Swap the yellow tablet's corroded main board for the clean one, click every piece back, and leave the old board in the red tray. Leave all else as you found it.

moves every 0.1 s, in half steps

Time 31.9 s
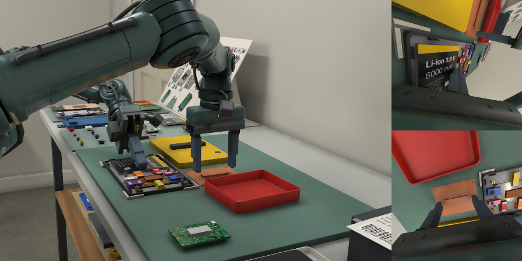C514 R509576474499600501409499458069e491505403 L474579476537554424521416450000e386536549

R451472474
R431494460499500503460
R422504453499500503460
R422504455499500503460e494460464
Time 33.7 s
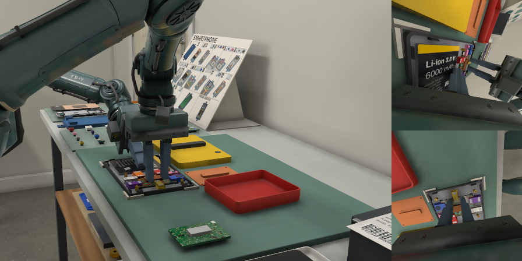C514 R481577458499600500409499458019e491492390 L474579476537554425521416450000e386536549

R503514501
hold
R501504502
hold
R503502501500500500481
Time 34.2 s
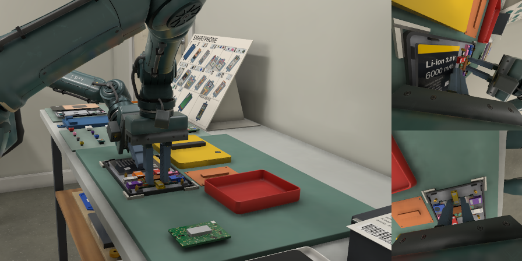C514 R481579458499600500409499458019e491493391 L474579476537554425521416450000e386536549

hold
R503502501
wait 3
R503498501
R503490501
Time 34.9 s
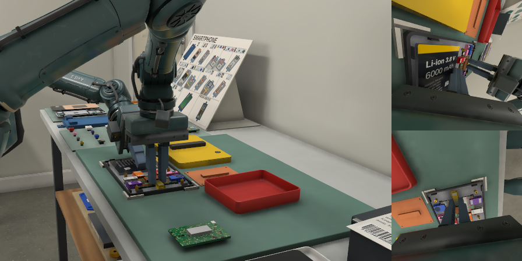C514 R481579458499600500409499458009e491493391 L474579476537554425521416450000e386536549

R503486501
hold
R501496502
hold
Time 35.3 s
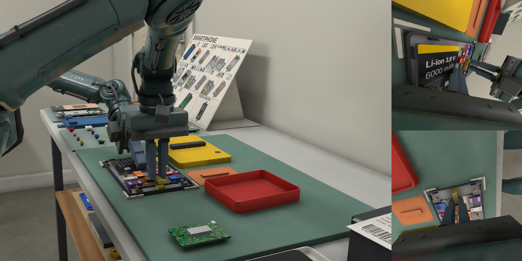C514 R481577458499600500409499458009e491492390 L474579476537554425521416450000e386536549

hold
R505492496
R509482486
R519486460
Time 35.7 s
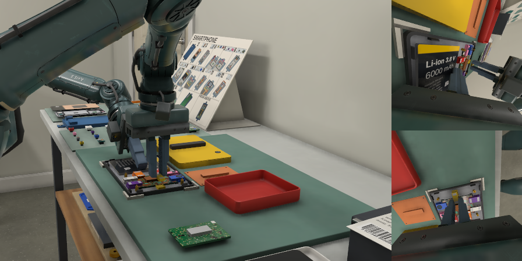C514 R482575456499600500409499458009e491491388 L474579476537554425521416450000e386536549

R528496435e508490437
R537502419e508492422
R539506414498500501500e509498417
R534516422
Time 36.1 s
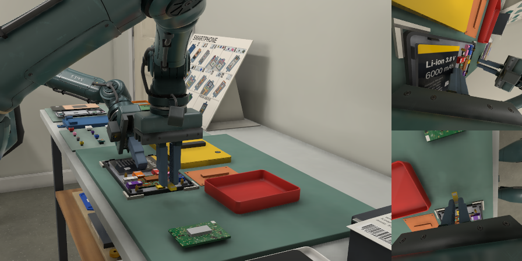C514 R488574442499600501409499458009e493489372 L474579476537554425521416450000e386536549

R527524438
R517530466
R508532488
R502526499
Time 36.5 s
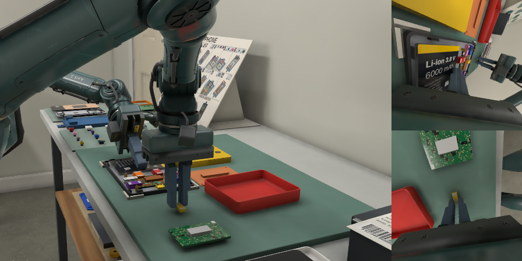C514 R492580431499600500409499458009e494492364 L474579476537554425521416450000e386536549

R501518502
R501510502
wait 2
R503506501
R503502501
hold
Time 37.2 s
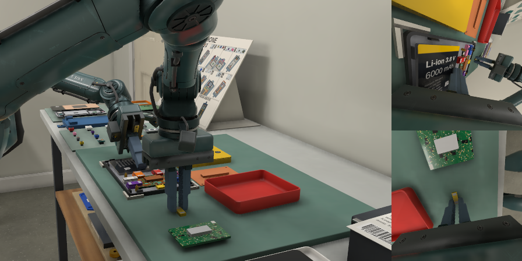C514 R492581431499600500409499458009e495493364 L474579476537554425521416450000e386536549

R503502501500500500510
hold
hold
hold
R501498504
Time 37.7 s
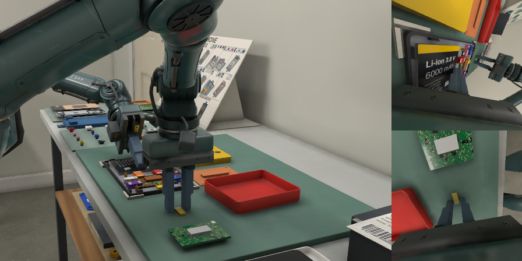C514 R492581431499600500409499458019e495493364 L474579476537554425521416450000e386536549

R501486504
R500474506500500500504
R490468523505502502500
R476470548508502505500e492486523
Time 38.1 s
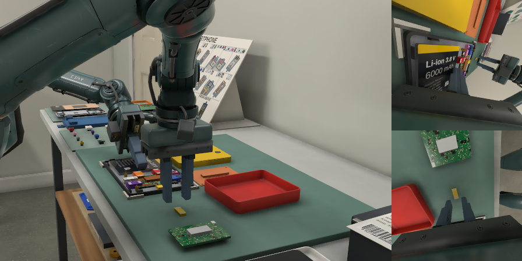C514 R492577432499600501409500459023e494491364 L474579476537554425521416450000e386536549

R462484573511500506500
R452496587516498507500
R448502593517500511500
R450500592517500511500
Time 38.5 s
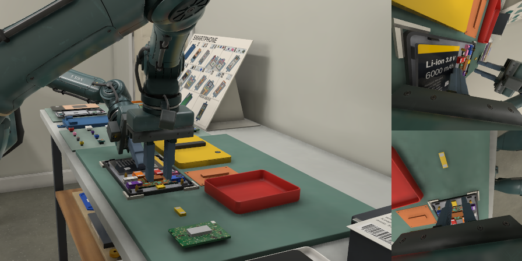C514 R481573450493599512409499459023e493491375 L474579476537554425521416450000e386536549

R454502586516500509500e496506555
R459504576516500507500
R470508555510500505500
R484512532508500503500
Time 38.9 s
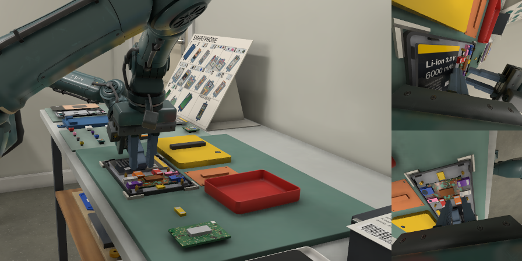C514 R472574466489597522409499459023e492493386 L474579476537554425521416450000e386536549

R495508515
hold
hold
R503502501
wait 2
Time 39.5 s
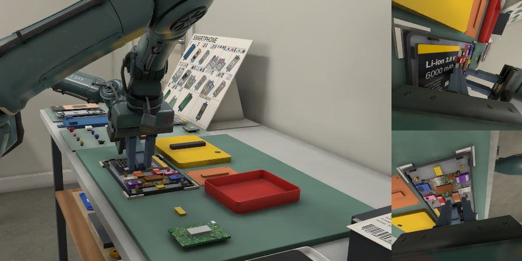C514 R471574468488596524409499459023e493494387 L474579476537554425521416450000e386536549

R503514501
R503526501
R500524500
R501516502
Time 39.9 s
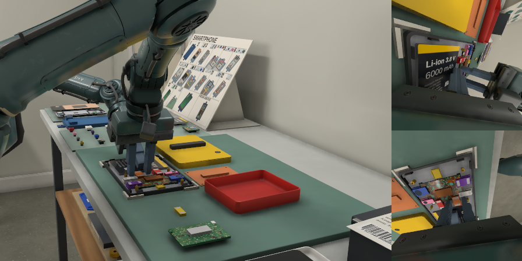C514 R471578468488596524409499459023e493495388 L474579476537554425521416450000e386536549

hold
R503504501
R503502501498500501476
hold
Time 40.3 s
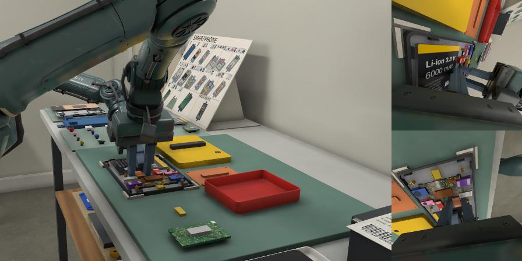C514 R471579468488596523409499459022e493495388 L474579476537554425521416450000e386536549

hold
hold
R503500501
R503490501
R503480501
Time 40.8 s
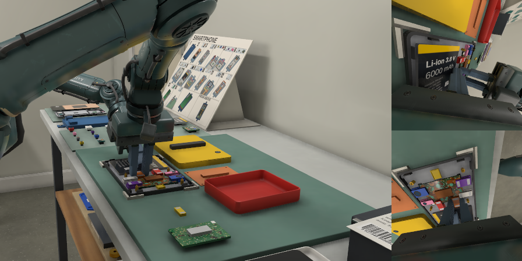C514 R471578468488597523409498458014e493495389 L474579476537554424521416450000e386536549

R503478501
R502490499500500500500
R501502502
hold
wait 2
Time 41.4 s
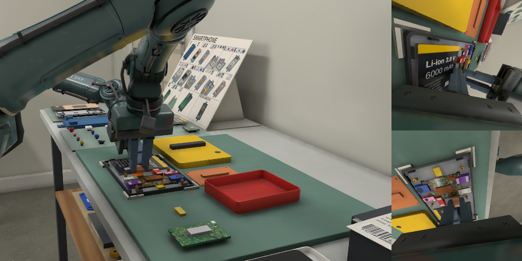C514 R471576467488596523409499458014e493494387 L474579476537554425521416450000e386536549

R506496493
R510488481
R518490459
R527498436
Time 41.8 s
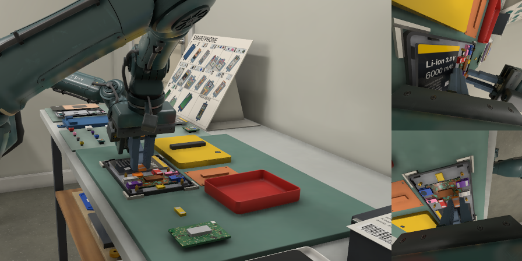C514 R473574463488596523409499458014e494493382 L474579476537554425521416450000e386536549

R533502420e509496417
R536504415e506500410
R530512424e504508421
R524524439e505514440
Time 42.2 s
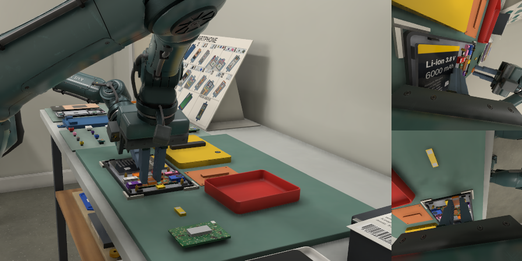C514 R479574447488596524409499458014e495494364 L474579476537554425521416450000e386536549

R515530466e505514470
R506532489e505510496
R502526499
R503518501
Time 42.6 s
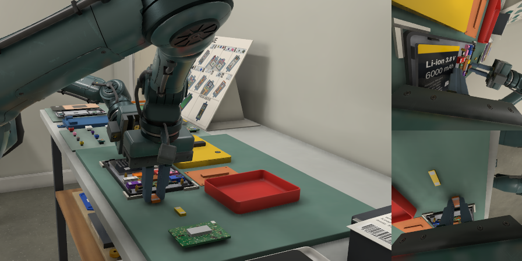C514 R481580441488596523409499458014e496496360 L474579476537554425521416450000e386536549

hold
hold
R503502501
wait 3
R501502502500500500510
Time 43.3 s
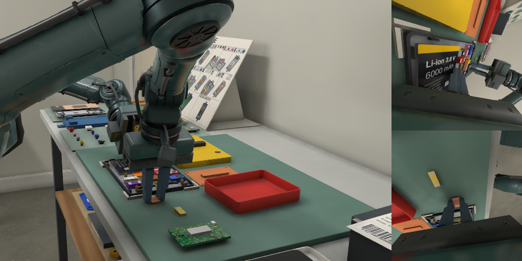C514 R481581440488596523409499458014e496496360 L474579476537554425521416450000e386536549

hold
R503502503
hold
R503496501
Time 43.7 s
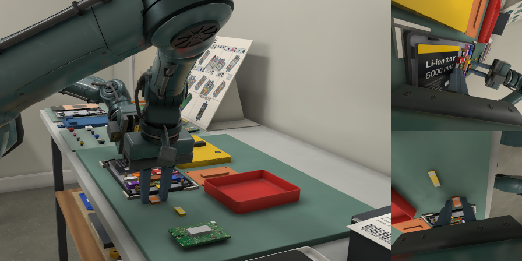C514 R481581441488596524409499458024e496496361 L474579476537554425521416450000e386536549

R501484502
R502472512
R501466536
R501470564
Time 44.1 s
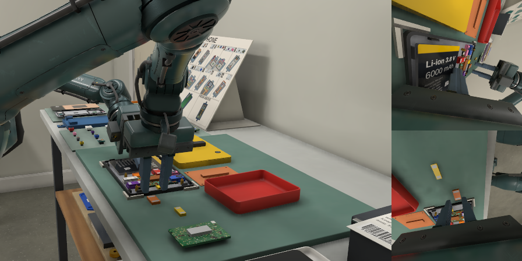C514 R481576442488596524409499458024e495494362 L474579476537554425521416450000e386536549

R500486588
R500500599498500501497e497504596
R500504599e492508595
R499506586e492514578
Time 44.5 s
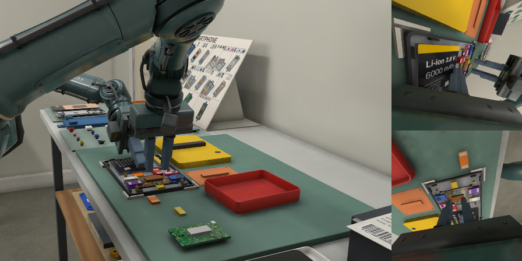C514 R481573461488597522409498458021e495495381 L474579476537554425521416450000e386536549

R501512558e494514552
R502514532
R503510514
hold
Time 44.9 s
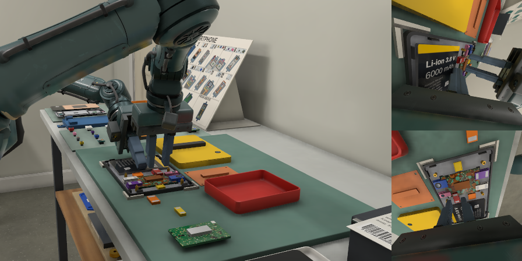C514 R480575472488597523409498458021e494498389 L474579476537554425521416450000e386536549

hold
hold
hold
R501512502
R501522502
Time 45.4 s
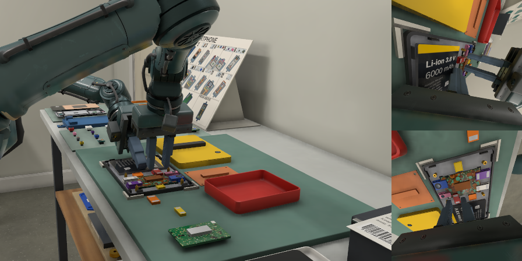C514 R480576472488597523409499458021e494498389 L474579476537554425521416450000e386536549

R501522502501500502500
R503514501
R503508501500500500500
hold
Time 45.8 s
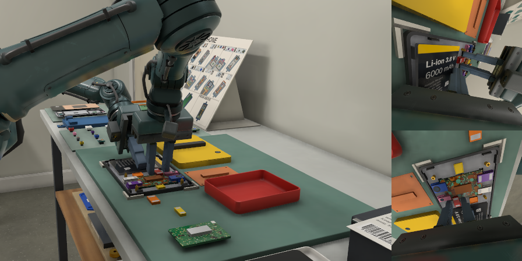C514 R480579472488596523409499458021e495499390 L474579476537554425521416450000e386536549

hold
R503502501500500500479
hold
hold
hold
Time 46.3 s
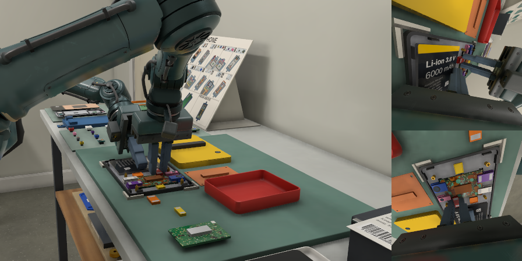C514 R480579472488596524409499458011e495499390 L474579476537554425521416450000e386536549

R503500501
R503490501
R503480501
hold
R502490499
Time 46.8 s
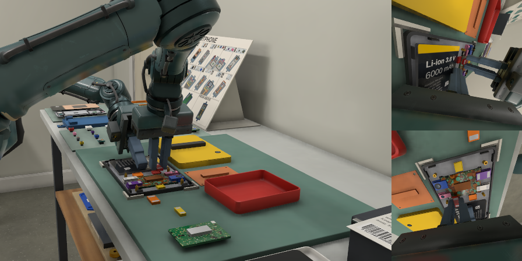C514 R480576472488596524409499458011e494498389 L474579476537554425521416450000e386536549

hold
hold
R507494495
R513488484
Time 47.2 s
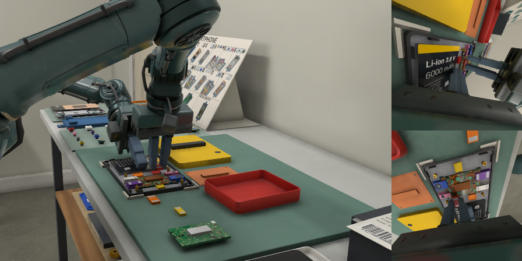C514 R481575471488596523409499458011e494498388 L474579476537554425521416450000e386536549

R523492461
R534500439
R544504425
R546506420e509502419
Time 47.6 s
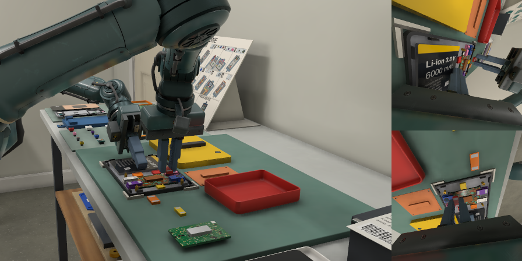C514 R487574459488596524409499458011e497498375 L474579476537554425521416450000e386536549

R543514428e507506429
R533524442e505512447
R519532467e505514474
R509532490
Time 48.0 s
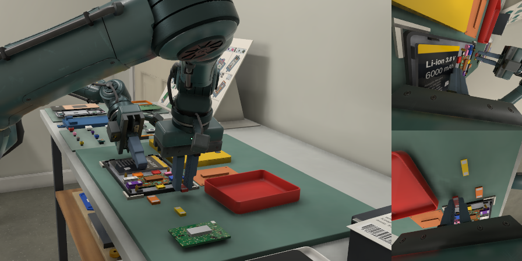C514 R494577447488596524409499459011e498500363 L474579476537554425521416450000e386536549

R503526501
R501518502
R501510502
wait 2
R503506501
R503504501500500500500
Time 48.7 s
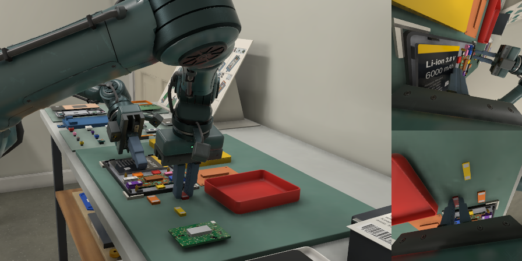C514 R494580446488596524409499458011e499501364 L474579476537554425521416450000e386536549

hold
R503502501500500500510
hold
hold
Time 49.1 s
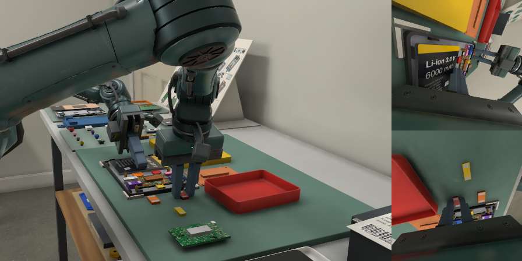C514 R494581446489596524409500458021e498501364 L474579476537554425521416450000e386536549

hold
R503500503
R503486503
R501472504
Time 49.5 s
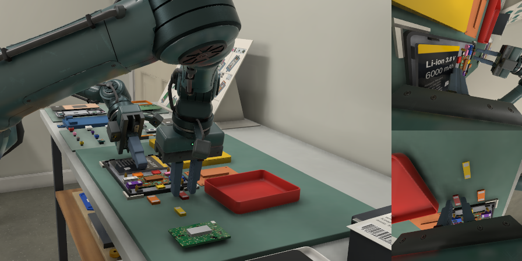C514 R494578446489596524409500458021e498500363 L474579476537554425521416450000e386536549

R498468507499492498500
R496470512499482496500
R495484515497472497500
R494496517497466497494
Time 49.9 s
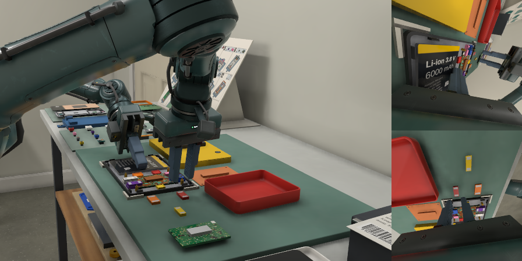C514 R493573449487597521417501445021e498499365 L474579476537554425521416450000e386536549

R495502519498466494500
R495502519498466494500
R495504519498464494500e500502528
R495504519498464494500
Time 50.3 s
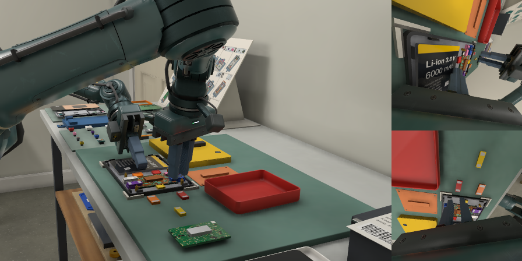C514 R491573452487598517435504425015e498500371 L474579476537554425521416450000e386536549

R494504517498464494500
R495504519498464494500
R495502519498466494500
R493502520498466494500
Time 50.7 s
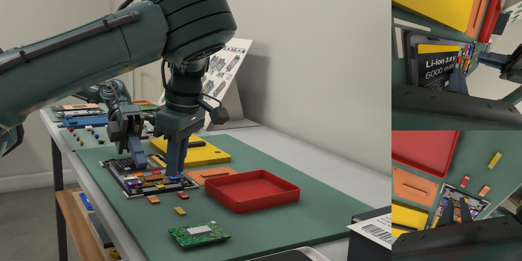C514 R490573456487598512454505411015e498501377 L474579476537554425521416450000e386536549

R495504519498466494500
R495504519497464493500
R495504519497464493500
R495502519498464494500
